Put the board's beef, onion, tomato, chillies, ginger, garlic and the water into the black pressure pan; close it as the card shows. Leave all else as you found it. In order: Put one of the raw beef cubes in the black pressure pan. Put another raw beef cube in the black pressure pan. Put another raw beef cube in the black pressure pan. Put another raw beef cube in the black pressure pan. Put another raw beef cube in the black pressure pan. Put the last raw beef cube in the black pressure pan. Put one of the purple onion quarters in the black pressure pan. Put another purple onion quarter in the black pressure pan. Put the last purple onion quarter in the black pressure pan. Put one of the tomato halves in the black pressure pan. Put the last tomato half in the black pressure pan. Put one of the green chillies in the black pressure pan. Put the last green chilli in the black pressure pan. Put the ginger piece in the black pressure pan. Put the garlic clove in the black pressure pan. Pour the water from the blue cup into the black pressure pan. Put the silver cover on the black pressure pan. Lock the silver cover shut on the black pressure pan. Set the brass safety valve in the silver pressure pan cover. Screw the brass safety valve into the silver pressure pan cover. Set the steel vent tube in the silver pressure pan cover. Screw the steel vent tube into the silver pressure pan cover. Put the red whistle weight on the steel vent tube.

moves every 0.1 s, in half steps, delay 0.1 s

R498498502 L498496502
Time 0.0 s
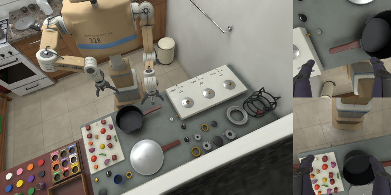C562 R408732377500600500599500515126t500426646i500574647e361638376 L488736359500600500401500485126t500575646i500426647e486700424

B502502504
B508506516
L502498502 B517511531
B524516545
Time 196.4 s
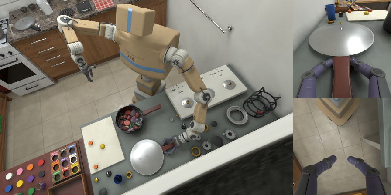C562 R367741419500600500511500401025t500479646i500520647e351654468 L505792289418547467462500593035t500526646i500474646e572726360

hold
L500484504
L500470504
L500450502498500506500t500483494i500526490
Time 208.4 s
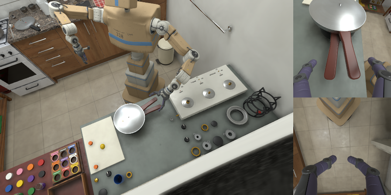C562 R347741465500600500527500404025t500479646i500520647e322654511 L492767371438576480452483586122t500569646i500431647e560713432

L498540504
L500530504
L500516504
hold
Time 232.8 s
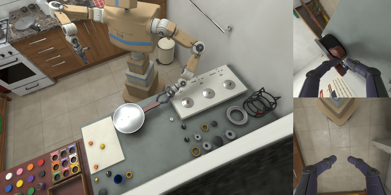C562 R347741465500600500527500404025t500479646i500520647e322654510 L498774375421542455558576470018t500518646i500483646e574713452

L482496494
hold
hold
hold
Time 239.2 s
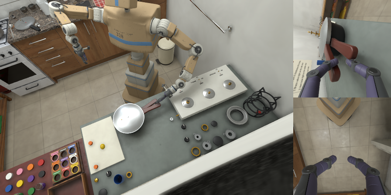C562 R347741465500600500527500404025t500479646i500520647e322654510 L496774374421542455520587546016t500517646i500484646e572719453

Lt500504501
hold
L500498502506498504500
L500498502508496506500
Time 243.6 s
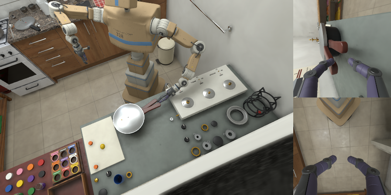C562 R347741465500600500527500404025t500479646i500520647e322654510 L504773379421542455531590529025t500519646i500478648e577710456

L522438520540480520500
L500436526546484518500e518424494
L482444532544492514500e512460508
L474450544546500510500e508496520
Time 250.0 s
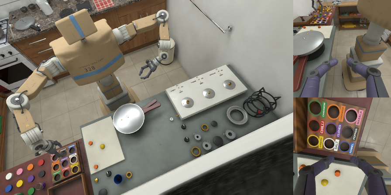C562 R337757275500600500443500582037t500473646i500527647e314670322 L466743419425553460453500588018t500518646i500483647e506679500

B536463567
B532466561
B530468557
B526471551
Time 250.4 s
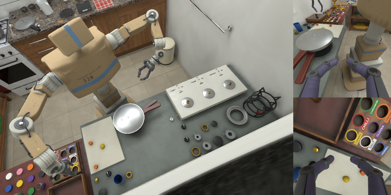C562 R365757250500600500428500570037t500473646i500527647e334670292 L465743416434553447437500578018t500518646i500483647e489679503

B523474545
B519479537
B515483529
B511487522
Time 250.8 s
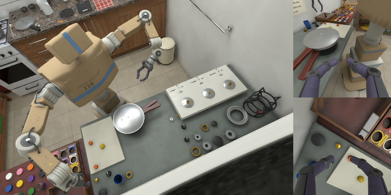C562 R385757237500600500421500561037t500473646i500527647e348670275 L464743413441553439429500570018t500518646i500483647e477679502

B507492514
B503496507
hold
hold
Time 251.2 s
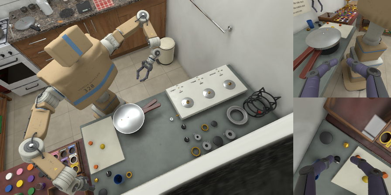C562 R389757235500600500419500559037t500473646i500527647e351670271 L464743413442553438427500568018t500518646i500483647e475679502

hold
hold
hold
hold
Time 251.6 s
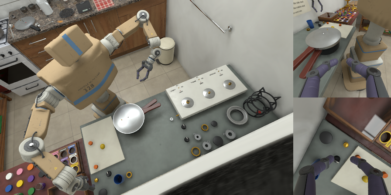C562 R389757235500600500419500559037t500473646i500527647e352670271 L464743413442553438427500568018t500518646i500483647e475679502

hold
R496506504
R494518504
R488536506500502500500
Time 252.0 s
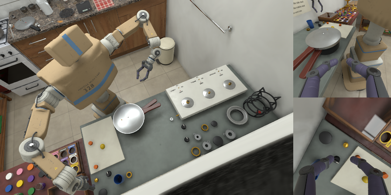C562 R389759235500600500419500559037t500473646i500527647e351671271 L464743413442553438427500568018t500518646i500483647e475679502

R484552508e490538492
R482560508500502498500e486544492
R482558508e488546496
R486542508500502500500
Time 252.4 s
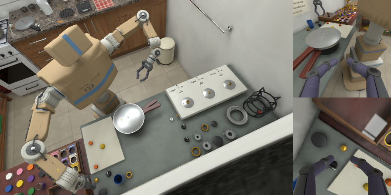C562 R386772237500600500420500560037t500473646i500527647e348679270 L464743413442553438427500568018t500518646i500483647e475679502

R490526506
hold
R498500502
hold
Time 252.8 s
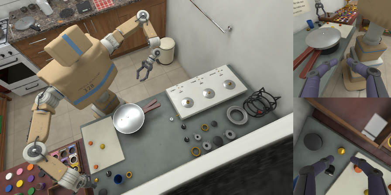C562 R384776237500600500420500560037t500473646i500527647e347682269 L464743413442553438427500568018t500518646i500483647e475679502

hold
hold
R500508502
R500520502
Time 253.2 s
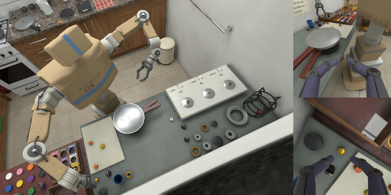C562 R385776237500600500420500560037t500473646i500527647e348682269 L464743413442553438427500568018t500518646i500483647e475679502

R500534504
R500542504
R500542504
R500536502
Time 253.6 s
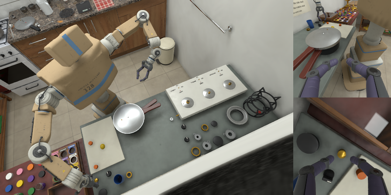C562 R385785238499600500420499560037t500473646i500527647e350688270 L464743413442553438427500568018t500518646i500483647e475679502

R498530502
R498522502
R498510502
R498502502
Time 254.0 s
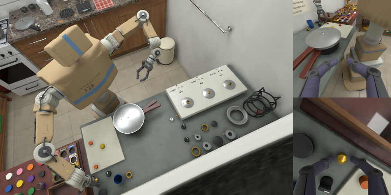C562 R385790238500600500420499560037t500473646i500527647e352691270 L464743413442553438427500568018t500518646i500483647e475679502

hold
Rt500506500i500495500
hold
Rt500506500i500495500
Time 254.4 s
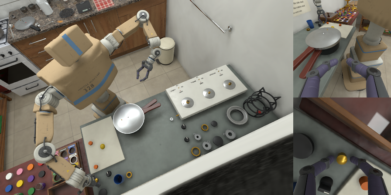C562 R385791237500600500420500560030t500477646i500524647e352691270 L464743413442553438427500568018t500518646i500483647e475679502

Rt500506500i500495500
Rt500506500i500495500
Rt500506500i500495500
Rt500502499i500498499
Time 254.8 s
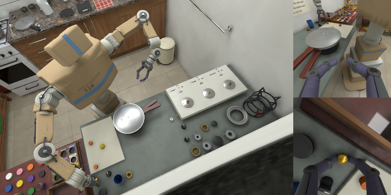C562 R385790237500600500420500560022t500481647i500520647e352691270 L464743413442553438427500568018t500518646i500483647e475679502

Rt500507497i500491497
Rt500512495i500484494
Rt500512495i500483493
Rt500507497i500489496
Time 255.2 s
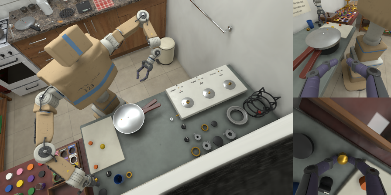C562 R385791238500600500420500560019t500483646i500519646e352691270 L464743413442553438427500568018t500518646i500483647e475679502

Rt500505498i500491497
hold
hold
R498484502
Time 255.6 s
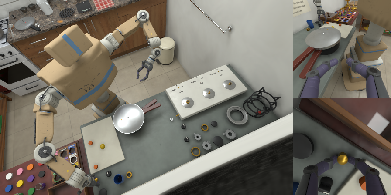C562 R385791238500600500420500560020t500482646i500519646e352691270 L464743413442553438427500568018t500518646i500483647e475679502

R500470504
R504448514500492500500
R510432528500480500500
R522436558500456500500t500507498
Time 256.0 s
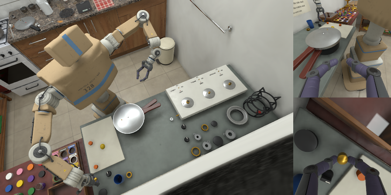C562 R387781240500600500416500555020t500482646i500519646e348684269 L464743413442553438427500568018t500518646i500483647e475679502

R532450584500434500500t500508497i500489496
R540458598500424500500t500510497i500487495
R542464602502422500500t500511496i500485494
R542464602502420500500t500512496i500483494
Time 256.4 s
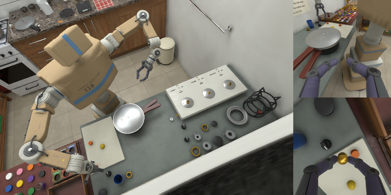C562 R395772260501600499400501505019t500483646i500519646e347677270 L464743413442553438427500568018t500518646i500483647e475679502

R540464600502422502500t500513495i500481493e544470512
R542464602500422502500e552466516
R542464602502422500500e556468520
R542464602502422500500e560472524
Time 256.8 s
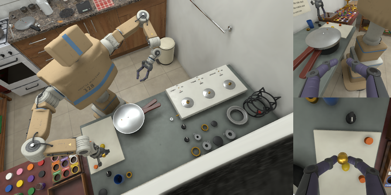C562 R404764281500600499414500448019t500483646i500518646e357670273 L464743413442553438427500568018t500518646i500483647e475679502

R540466598502424500500e564472530
R540466598502424500500
R540464600502422500500t500511496i500484494
R540464600502422500500t500509496i500486495
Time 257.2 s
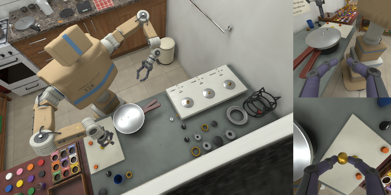C562 R414757303500600499458499409019t500483646i500518646e371664280 L464743413442553438427500568018t500518646i500483647e475679502

R540466596500424500500t500511496i500484494
R540468598500422500500t500507498i500490497
R540470600502422500500t500508497i500488496
R538478592502430500500t500510496i500486495
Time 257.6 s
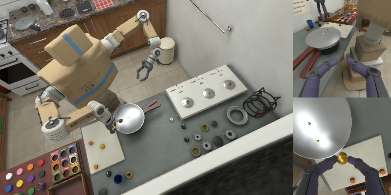C562 R423750325500600499515499401019t500482646i500518646e385658294 L464743413442553438427500568018t500518646i500483647e475679502

R530486576502442500500t500511495i500484494e546486562
R520492554502458500500t500507498i500490497e530488546
R512494534500474498500t500505498i500492497
R504496514500488498500
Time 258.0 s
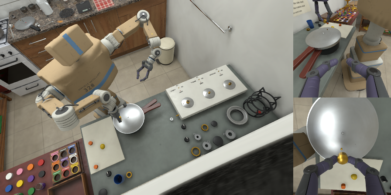C562 R428749337500600499546499411020t500482646i500518646e392655304 L464743414442553438427500568018t500518646i500483647e475679502

Rt500506498
hold
hold
hold
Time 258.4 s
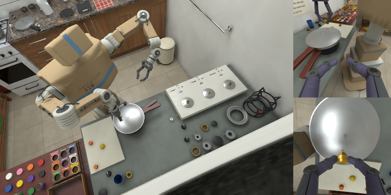C562 R429749338500600500548499412020t500482646i500519646e392655304 L464743413442553438427500568018t500518646i500483647e475679502

hold
hold
hold
R496498498
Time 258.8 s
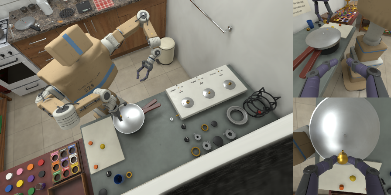C562 R429749338501600500548499412020t500482646i500519646e392655304 L464743413442553438427500568018t500518646i500483647e475679502

hold
hold
hold
hold
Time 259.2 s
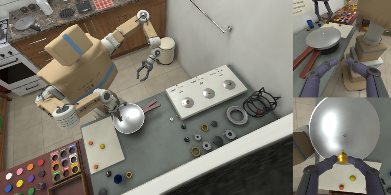C562 R429749338501600500548499412020t500482646i500519646e392655304 L464743413442553438427500568018t500518646i500483647e475679502

hold
hold
hold
hold
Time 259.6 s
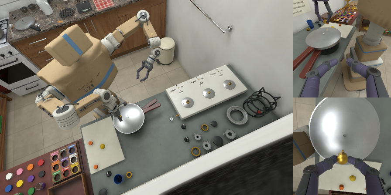C562 R429749338501600500548499412020t500482646i500519646e392655304 L464743413442553438427500568018t500518646i500483647e475679502

hold
hold
hold
hold
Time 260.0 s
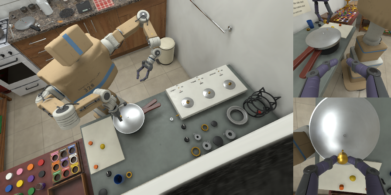C562 R429749338501600500548499412020t500482646i500519646e392655304 L464743413442553438427500568018t500518646i500483647e475679502

hold
hold
hold
hold
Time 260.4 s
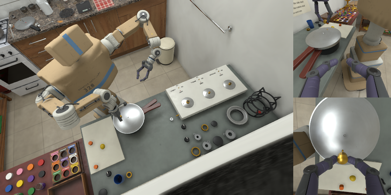C562 R429749338501600500548499412020t500482646i500519646e392655304 L464743413442553438427500568018t500518646i500483647e475679502

R496508500
R496520498
R496530496
R496536496
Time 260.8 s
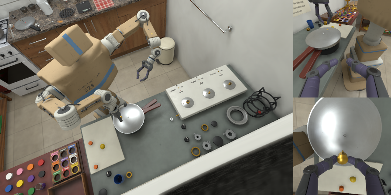C562 R429753337500600500548499412020t500482646i500519646e393658304 L464743413442553438427500568018t500518646i500483647e475679502

R496534498
R496526500
R496518500
R496512500
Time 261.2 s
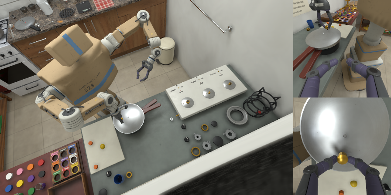C562 R428760337500600500548499412020t500482646i500519646e395662303 L464743413442553438427500568018t500518646i500483647e475679502

R496508500
R498506500
hold
R500500500500508500500
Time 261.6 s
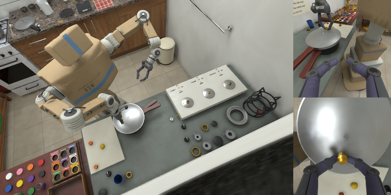C562 R428761337500600500548499412020t500482646i500519646e396664303 L464743413442553438427500568018t500518646i500483647e475679502

R500500500500544500500t500507498i500490497
R500500498500584500500t500509497i500488496
R500500498500606498500t500510496i500486495
R500500498500610498500t500512496i500485495
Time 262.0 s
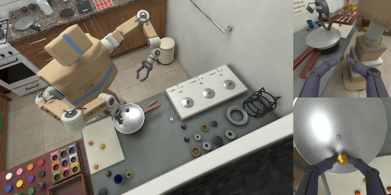C562 R429761337500600500497500400019t500482646i500518646e396667302 L464743414442553438427500568018t500518646i500483647e475678502

R498500498500608498500t500513495i500483494
R498498498500610500500t500513495i500482493e502508500
R498498496500610500500e502496504
R498500496500610500500
